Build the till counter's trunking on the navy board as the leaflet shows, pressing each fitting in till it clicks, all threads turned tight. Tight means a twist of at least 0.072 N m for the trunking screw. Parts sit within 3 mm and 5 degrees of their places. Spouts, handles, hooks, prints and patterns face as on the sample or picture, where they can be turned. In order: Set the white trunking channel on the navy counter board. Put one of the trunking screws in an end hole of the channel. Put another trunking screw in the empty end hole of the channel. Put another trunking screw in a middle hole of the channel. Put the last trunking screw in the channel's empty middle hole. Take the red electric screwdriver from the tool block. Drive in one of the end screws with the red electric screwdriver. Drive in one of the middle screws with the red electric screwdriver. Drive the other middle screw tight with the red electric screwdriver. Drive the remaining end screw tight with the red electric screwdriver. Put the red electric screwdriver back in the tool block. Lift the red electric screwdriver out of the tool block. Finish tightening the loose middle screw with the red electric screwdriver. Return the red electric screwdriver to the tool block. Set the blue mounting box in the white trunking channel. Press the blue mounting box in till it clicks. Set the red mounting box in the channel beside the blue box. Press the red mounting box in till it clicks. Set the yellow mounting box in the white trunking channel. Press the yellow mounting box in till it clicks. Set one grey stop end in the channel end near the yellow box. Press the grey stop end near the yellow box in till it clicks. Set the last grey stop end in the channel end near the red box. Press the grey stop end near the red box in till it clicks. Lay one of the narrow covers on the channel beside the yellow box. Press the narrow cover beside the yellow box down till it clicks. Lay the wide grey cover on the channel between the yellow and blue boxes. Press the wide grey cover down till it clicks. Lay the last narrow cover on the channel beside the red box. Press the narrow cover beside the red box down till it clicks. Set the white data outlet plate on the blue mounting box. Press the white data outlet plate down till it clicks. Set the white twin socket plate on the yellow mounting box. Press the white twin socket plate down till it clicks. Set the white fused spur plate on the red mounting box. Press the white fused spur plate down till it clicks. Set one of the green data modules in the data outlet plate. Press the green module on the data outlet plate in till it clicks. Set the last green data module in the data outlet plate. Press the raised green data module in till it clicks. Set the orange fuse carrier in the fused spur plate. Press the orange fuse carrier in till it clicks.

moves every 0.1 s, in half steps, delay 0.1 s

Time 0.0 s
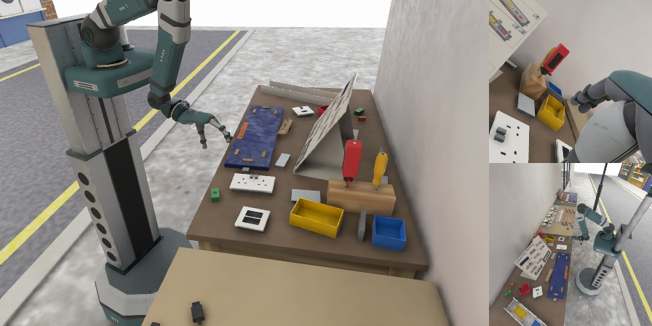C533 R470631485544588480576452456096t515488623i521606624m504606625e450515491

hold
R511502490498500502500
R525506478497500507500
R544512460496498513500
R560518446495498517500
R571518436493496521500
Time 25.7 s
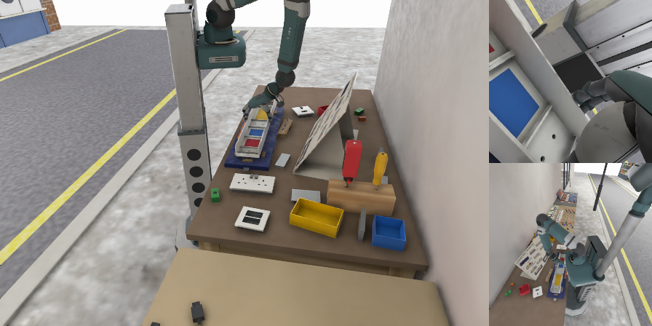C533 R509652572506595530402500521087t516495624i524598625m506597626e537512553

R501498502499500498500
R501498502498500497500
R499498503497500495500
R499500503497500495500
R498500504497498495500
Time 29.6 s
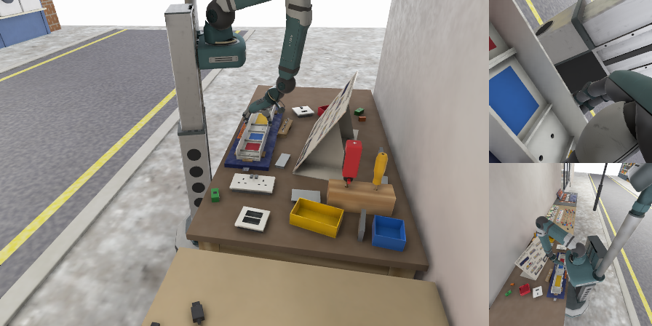C533 R509657573505595532402499519087t516495624i524598625m506597626e539518551

hold
Rt499520502i500490502m499490500
R500500500t499510501i500495501m500495500
Rt500499500i500501500m500501500
Rt500498500i500502500m500502500
Rt500496500i500503500m500504500
R500500500t500493499i500507499m500508500
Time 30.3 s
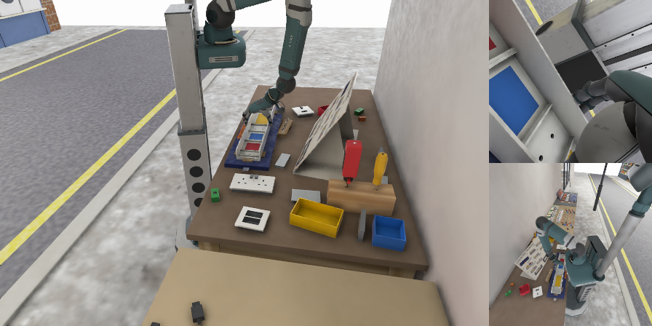C533 R509657573505594532402498519092t516492624i524600625m506599626e539519551

Rt499495499i500506499
hold
Rt499500500i499500500
hold
Ri500499500
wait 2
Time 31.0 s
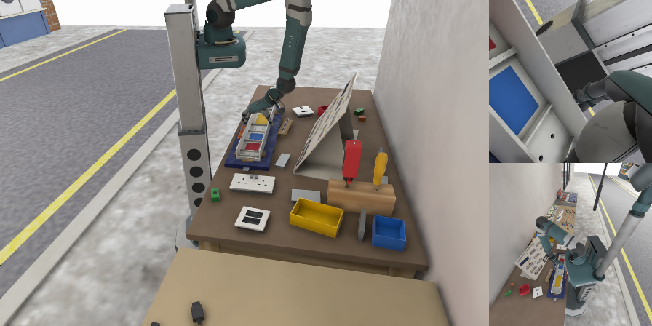C533 R509657573505594532402499519096t515487623i524605624m506607626e539519551

R500496500
R501476497
R503452498502498499500t500506501i500492501m500494499
R513436502501490495500t500512501i500483501m500488499
R522432506504482491500t500514501i500485501m500489500
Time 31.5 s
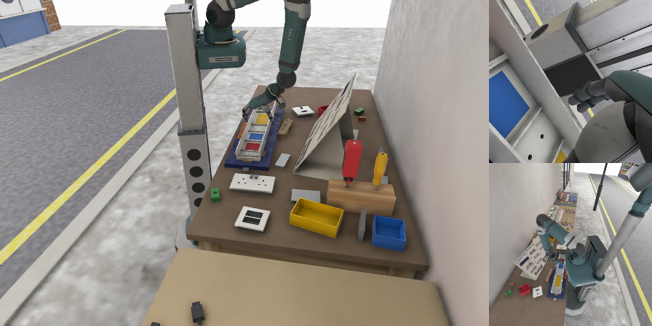C533 R509650572505594533402499518096t515491624i524600625m506603625e537513552

R530450508506474487500t500513500i500487500m500487500
R536474510507470484500t500512500i500487500m500488500
R539488508508468482500t500513500i500488500m500488500
R539492508509468483500t500513500i500488500m500488500
R540492509509468483500t500511500i500488500m500488500
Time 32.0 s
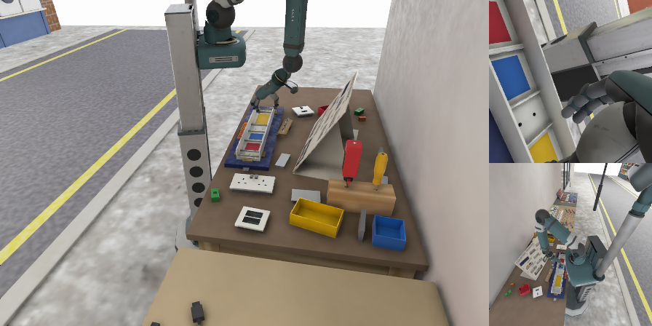C533 R519641575509591540401513492054t515512624i524578625m506583625e534500563

R540492509509468483500t500510500i500488500m500488500
R542490508509468483500t500509500i500495500m500488500
R543492507508468482500t500510500i500495500m500490500
R544492509508468482500t500503500m500495500
R543492510507468484500t500504500m500497500
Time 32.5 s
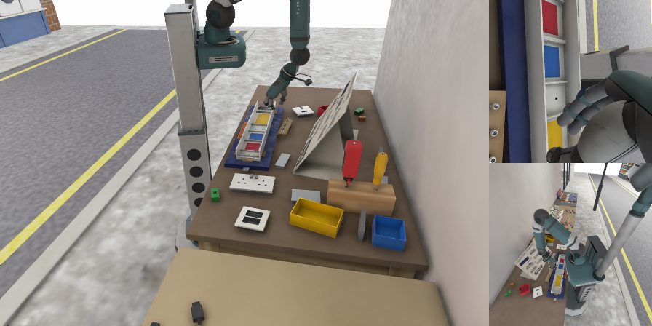C533 R531638579509586551413531462022t515528624i524564626m506565625e535496572

R542490508507468484500
R543490507507468484500t501508498i499496499m500496499
R544492509507468484500t500503499i500498499m500498499
R544492512507466484500t499500500i500501500m500501500
R540492516505466485500t499498501m500502501
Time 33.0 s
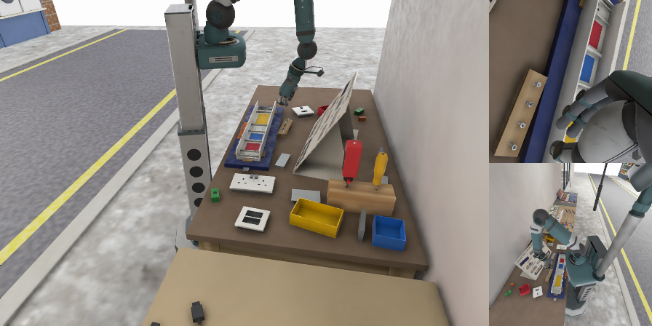C533 R542636582504582558431544443014t516533623i524561625m506562625e534494576

R537492520506466487500
R535492524506466487500
R535492528505466488500
R532492532505466488500
R531492533505466488500
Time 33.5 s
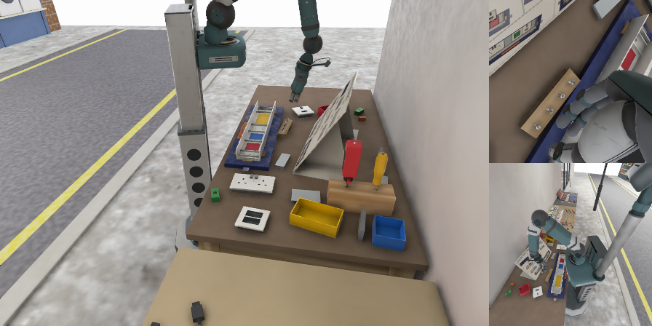C533 R551633589494578562458554427018t515531624i524563625m506564626e535492583

R530492531505466488500
R532492532505466488500
R532492532505464488500
R533490534505464488500
R532490535505466488500
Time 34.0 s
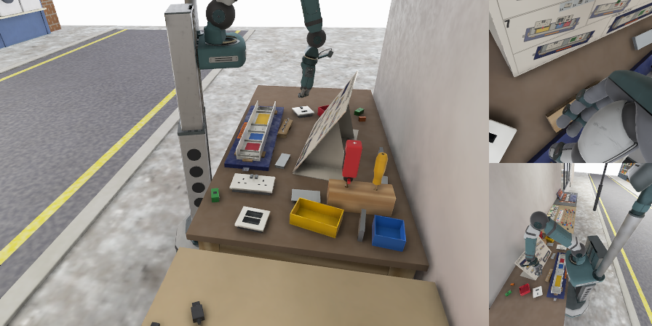C533 R559631599482577561490560421018t515531624i524563625m506564626e535491591

R532492535503466489500
R534492536503466489500
R534492536503466489500
R533490537503464489500
R533490537503464489500
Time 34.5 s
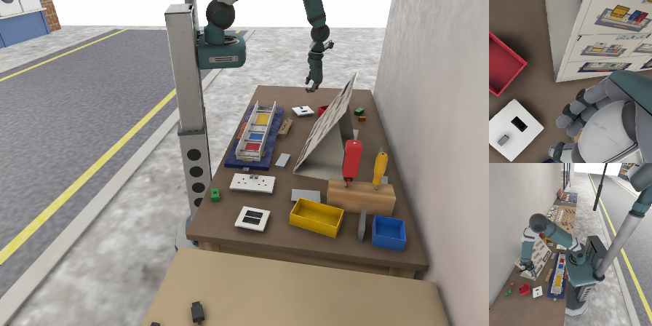C533 R569629610469578555525562426018t515531624i524563625m506564626e534491599

R532492535503468489500
R529492534503470489500
R523494528501476490500
R519494521500482493500
R509496511501490497500
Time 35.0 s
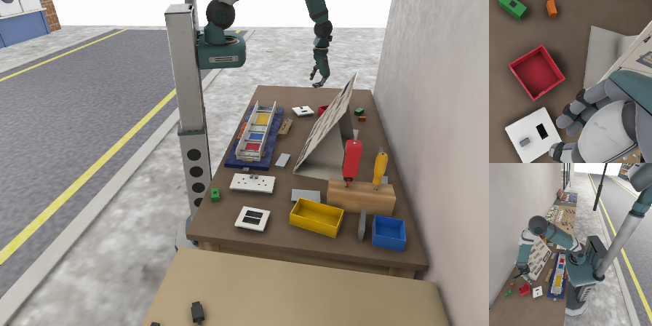C533 R575627617463579548546561435018t515531624i524563625m506564626e534491603

hold
R500500500
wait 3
R502500499
R501502497
hold
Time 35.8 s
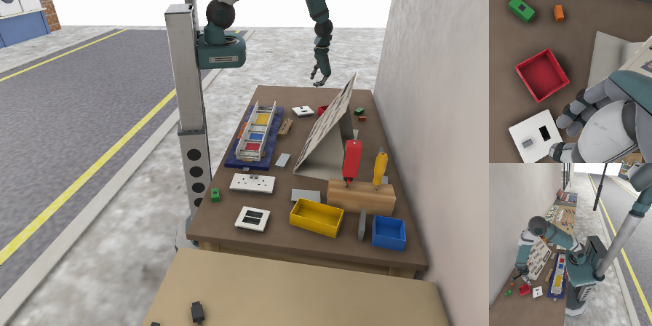C533 R576627618463580547549560437018t515531624i524563625m506564626e534491604

R500500500
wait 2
Rt500499500i500502501m500499499
Rt500490502i499513503m499492494
Rt500475502i498524502m499481476
Rt501467500i496534499m499483462
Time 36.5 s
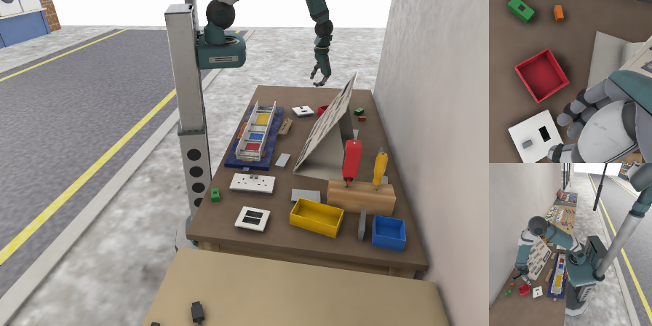C533 R576627618463580547549560437025t515525626i523571628m506558621e535491603

Rt501469497i493529496m501492461
Rt500480497i494518496m501497477
Rt500489497
Ri498502499m500499495
hold
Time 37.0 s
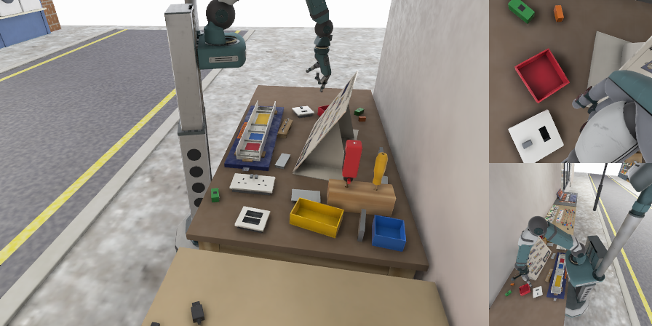C533 R576627618463580547549560437070t515489623i516604624m506543578e535491603

Rt500499500
hold
hold
B498500502
B494500508
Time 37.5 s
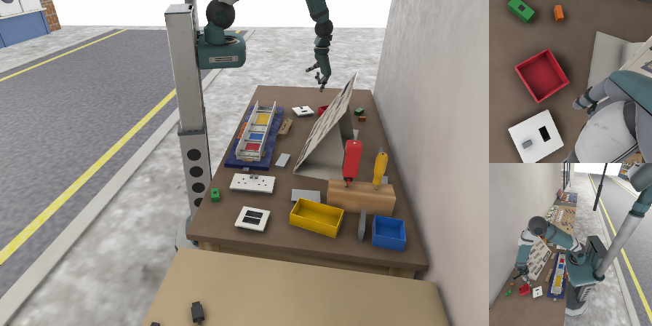C533 R576627618463580547549560437071t515487623i515604624m506543575e535491603

B488500515
B482500522
B476499529
B470499537
R498500501 B465499542
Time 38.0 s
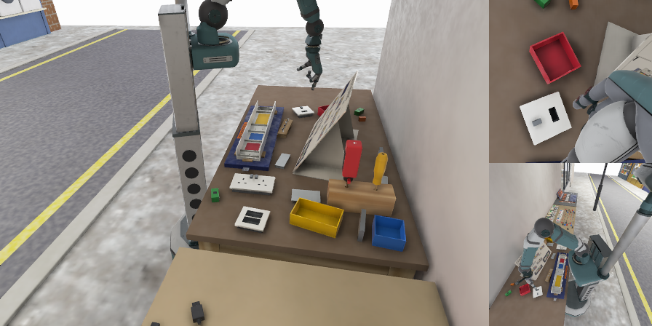C533 R565627626459580544553561441071t515488623i515604624m506543575e527491607

B461498547
R498498501 B456498555
B451497559
B447497564
B444496568
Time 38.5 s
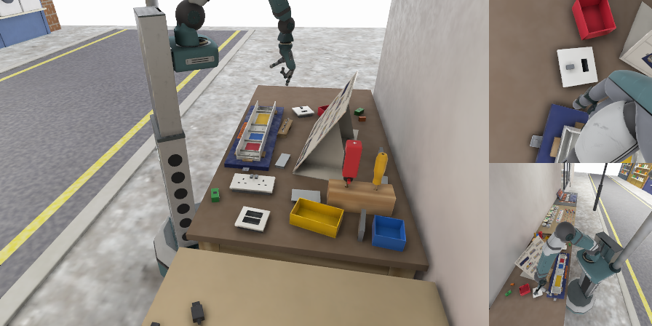C533 R529627644450580534565560454071t515488623i515604624m506543575e494491618

B441496572
R500500500 B438496575
B435495578
B434495581
R500500498500498500500 B431495583
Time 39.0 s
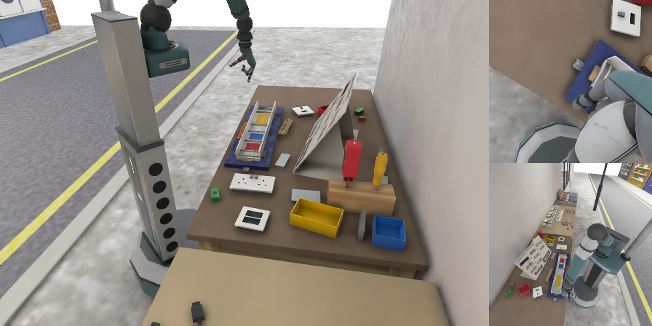C533 R484627654443580520575560473071t515488623i515604624m506543575e462491620

B431495583
B431494584
B431494584
B431494582
B433494580
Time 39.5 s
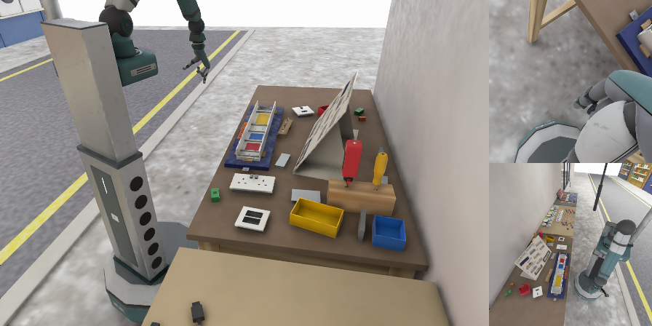C533 R428627650440580500580560498071t515488623i515604624m506543575e417491610

B435494579
B437495576
B439495572
B442495569
B445496566
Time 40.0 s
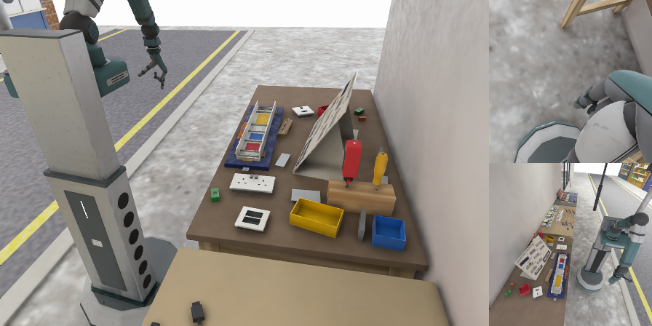C533 R379627630442580483577560521071t515488623i515604624m506543575e380491589

B449496559
B454497554
B458497548
B463497543
R503500500 B468498536
